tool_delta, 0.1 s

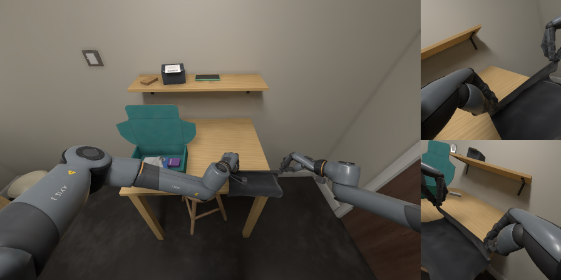R 333 576 448, -42 89 18, -30 -33 89, 0, tips 16 40 124, 24 49 124, 6 52 127, -13 48 121. L 116 575 448, 31 92 25, -21 32 -92, 0, tips 13 -41 124, 24 -49 125, 6 -51 125, -13 -47 121. Base. Head 0 42. Camera 1451, 0 67 74, 100 0 0

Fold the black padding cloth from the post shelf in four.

R502485505499500500500t506532485i499483492m500488494r500500500 L501515505501500501500t507470486i498518491m500509495r500499500 B500500500 E499500
